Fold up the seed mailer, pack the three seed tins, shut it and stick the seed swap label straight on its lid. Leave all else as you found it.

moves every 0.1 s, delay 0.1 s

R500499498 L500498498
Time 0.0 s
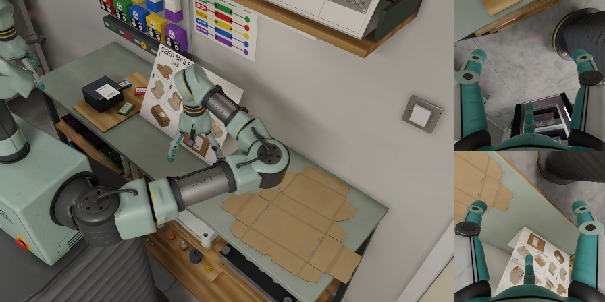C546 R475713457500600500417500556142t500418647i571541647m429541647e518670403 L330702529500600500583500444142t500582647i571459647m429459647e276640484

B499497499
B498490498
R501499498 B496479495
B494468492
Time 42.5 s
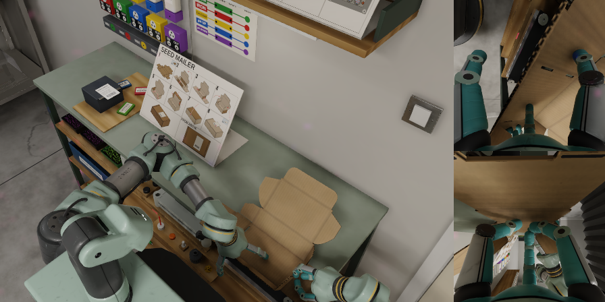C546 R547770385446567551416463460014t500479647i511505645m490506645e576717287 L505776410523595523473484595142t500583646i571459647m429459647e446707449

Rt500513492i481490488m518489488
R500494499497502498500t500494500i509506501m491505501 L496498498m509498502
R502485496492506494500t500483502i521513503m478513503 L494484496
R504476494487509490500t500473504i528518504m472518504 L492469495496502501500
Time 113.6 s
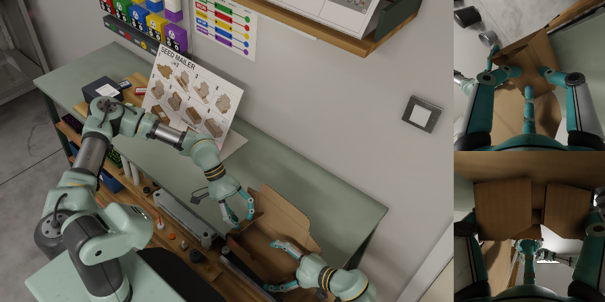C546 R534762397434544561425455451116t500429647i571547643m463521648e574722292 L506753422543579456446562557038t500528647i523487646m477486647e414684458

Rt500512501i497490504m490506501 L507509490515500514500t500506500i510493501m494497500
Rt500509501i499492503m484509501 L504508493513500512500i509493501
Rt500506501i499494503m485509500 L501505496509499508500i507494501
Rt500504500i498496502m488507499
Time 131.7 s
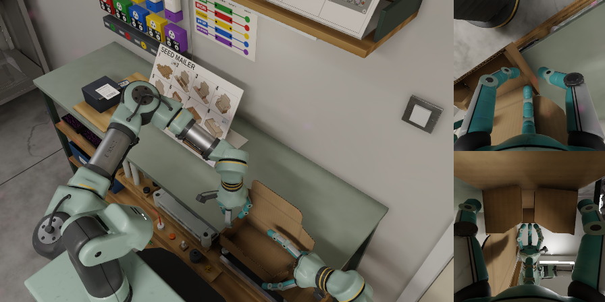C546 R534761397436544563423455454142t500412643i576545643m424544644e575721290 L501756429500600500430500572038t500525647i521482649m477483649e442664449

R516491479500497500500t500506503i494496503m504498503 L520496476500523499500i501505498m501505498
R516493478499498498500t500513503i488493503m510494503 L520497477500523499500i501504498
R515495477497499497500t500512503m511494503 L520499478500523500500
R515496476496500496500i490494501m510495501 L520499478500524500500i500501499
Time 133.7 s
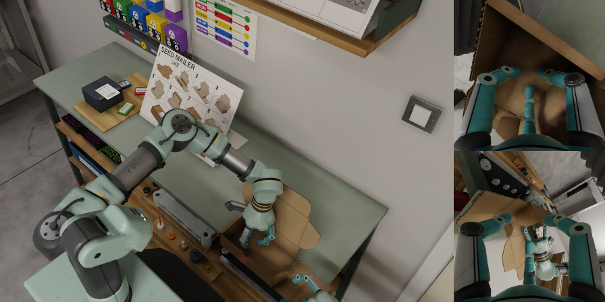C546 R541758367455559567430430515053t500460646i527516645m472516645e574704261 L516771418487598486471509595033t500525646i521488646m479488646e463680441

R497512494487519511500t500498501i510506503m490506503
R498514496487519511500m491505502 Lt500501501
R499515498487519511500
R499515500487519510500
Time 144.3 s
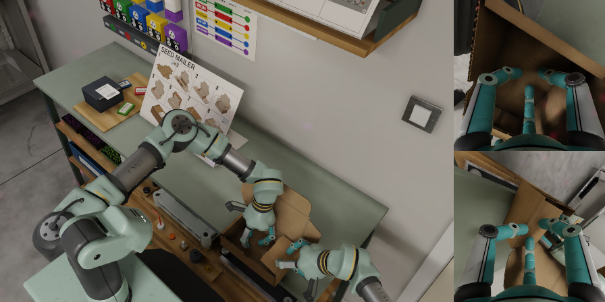C546 R539759393455579542442439553028t500489639i523515648m477514647e580696303 L516772418487598487471509595024t500523645i516491645m483491645e464680441

R492514506483500482500t500472510i505499501 Lt500503502i506497502m495497502
R493515506483500482500t500470511m499500500 Lt500507503
R493518505483500482500t500468512i502498500m500499500 Lt500508504
R495520504483500482500t500470511i500498499m501499499 Lt500509504m494496502
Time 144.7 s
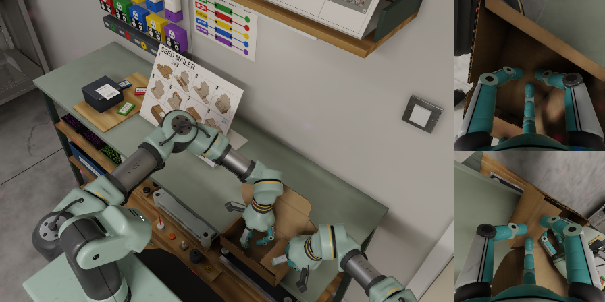C546 R538759394470591529433459561031t500487638i525514648m475514648e579689312 L516772417487598486471509595025t500520645i520489646m483491645e464680441

R495523503483500483500t500486508i493495497m508496497
R496525503483500483500t500493506i486492494m513493494 Lt500510503m495496502
R499528501484500484500t500499504i479488490m519489491 Lt500510503m495496502
R500530499486500486500t500503503i475484486m523485487 Lt500511504m495496502
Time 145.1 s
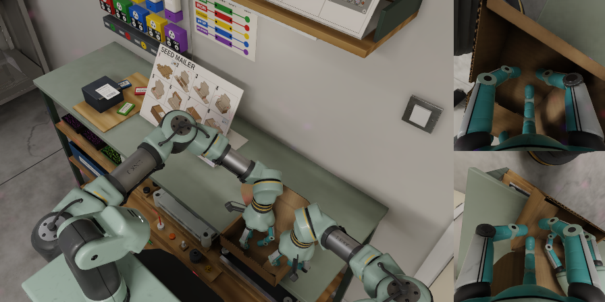C546 R538761394491599509427487567016t500490635i515512644m485512644e572679330 L516772417487598486471510595030t500522645i522488646m480489645e464680441

R500529499490500490500t500498506i485488492m514488492 Lt500511504m494496503
R499527499t500492510i497493498m503493498 Lt500511504
Rt500488512i504495501m496495501 Lt500511504
Ri503494501m497494501 Lt500512504m495496502
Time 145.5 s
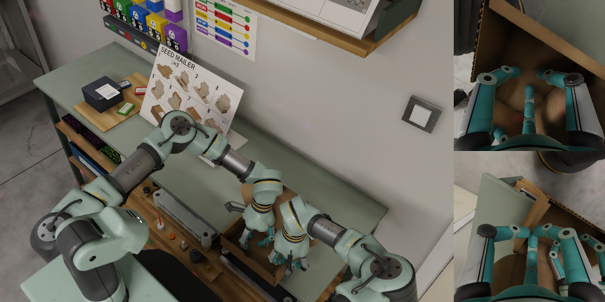C546 R538762394500600502427498568008t500491633i507512641m493512641e569676336 L516772417487598486471510595032t500523646i522488646m479488646e464680441

R500526499t500492511i502493500m498494500
Ri501492500m499493500
Rt500494511i500492499m500492499 Lm495496502
Ri499491499m501491499 Lt500513503
Rt500495511i498490498m502491498
Rt500496510i497490497m503490497
Ri496489497m504490497
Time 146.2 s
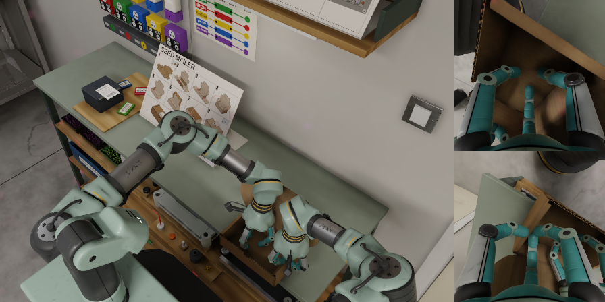C546 R538762394500600502427498568009t500490632i507512641m493512641e569676337 L516771417487598486471510595034t500525647i522488646m478487647e464680441

Rt500497510i495489496m505489496 Lt500512504m496497502
Rt500498509i494488495m506488495
Ri493488494m507488494
R499518499500499502500t500499509i492487494m508487494
R499500499503498506500t500500508i491487493m509487493e507502487 Lt500511503
R499488499508498511500i490486492m510486492
R499487499512499515500t500501506i490486491m510486491
R499491499515499518500t500503502i490488491m510489491 Lt500511503m496498502
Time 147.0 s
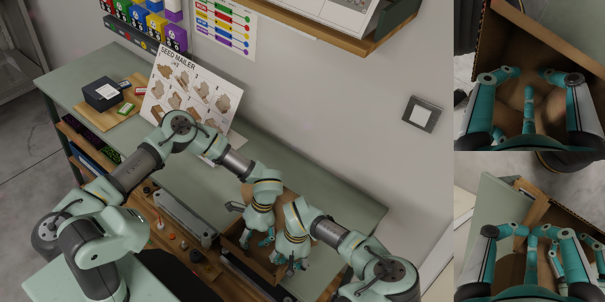C546 R538761394495600505426493567005t500490637i505509641m494509641e571676333 L516771417487598486471510595034t500525646i522488646m478487647e464680441

R497496500516499519500t500507497 L497507501499500501500m496499502
R495498501516499518500t500507496i491496494m509496494 Lt500510503
R493499504513500513500t500499499i501503501m499503501
R491500506t500492503i510509506m490508506 Lt500509503m495499502
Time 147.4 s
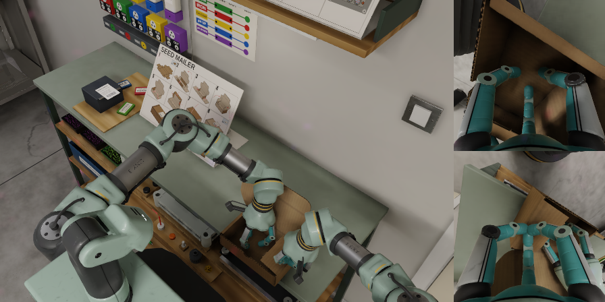C546 R538758394474594523430466563000t500488641i505501638m494501638e578685317 L516771417487598486471510595034t500526646i522488646m479487647e463680441

R489500509501500501500t500481505i523516508m478516508 Lm495499502
R488502510495500496500t500488506i516510507m485510507 Lt500508503m495499502
R488506510492500492500t500481504i516509503m485509503
R490511508490500490500t500485504i505503501m495503501 Lt500507503
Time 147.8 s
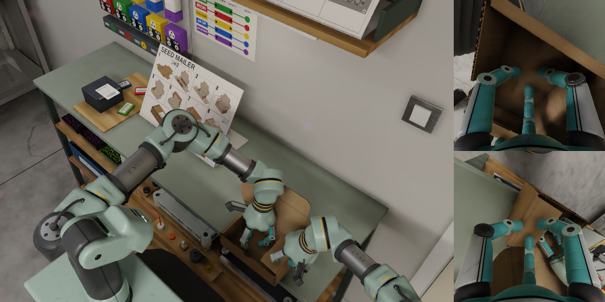C546 R536757396474593524431464562035t500477644i523513646m477513646e576683321 L516771417487598486471510595034t500526647i522488646m479487647e464680441

R492519506490499489500t500476503i510506500m490506500
R496524503489500489500t500480504i503502500m497502500 Lm495500501
R499529500489500489500t500481505i502501500m498501500 Lt500507502
R502531498489500489500t500486506i496497500m504497500
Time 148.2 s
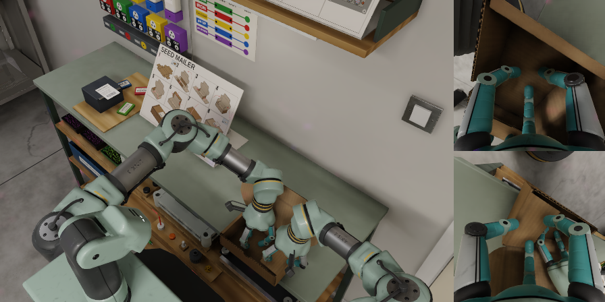C546 R534758397484598515427478565051t500472641i531518647m469518647e573679329 L516771417487598486471510595034t500525647i522488646m479487647e464680441

R503531496489499490500t500488507 Lt500506502
R504531496491499492500t500487508i496497500m504498500
R503529496494499495500i496497500m505498500
R503528496i496497500m504498500
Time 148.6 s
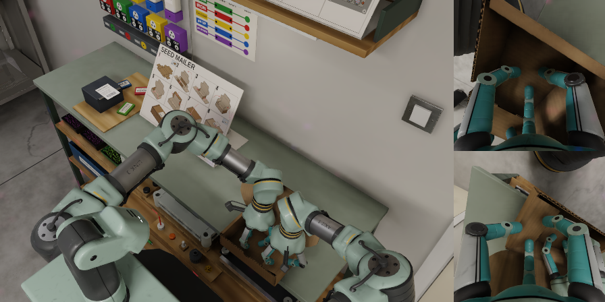C546 R535761396498600503426497567041t500479636i528517647m472516647e568676338 L516771417487598486472510595034t500525647i522488646m478487647e464680441

R503527496i496497500m504497500 Lt500505502m495501501
R503526496i495497500m504497500
R504525495i495496500m505497500
Ri495496500m505497500
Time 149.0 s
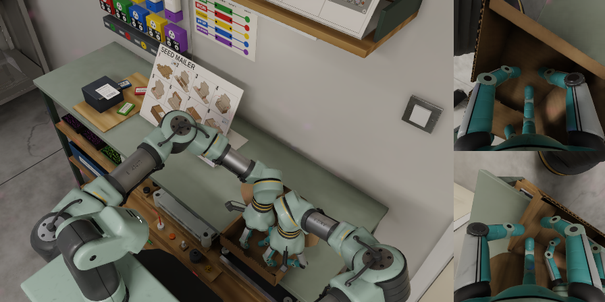C546 R536762396501600500426501567033t500483633i524515647m476514647e567675340 L516771417487598486472510595034t500525647i522488646m478487647e464680441

R503524496i495496499m505496499 Lt500505502m496501501
Ri494495499m505496499 Lt500504502
R502524497500500502500i494495499m505496499 Lm496502501
Rm505496499
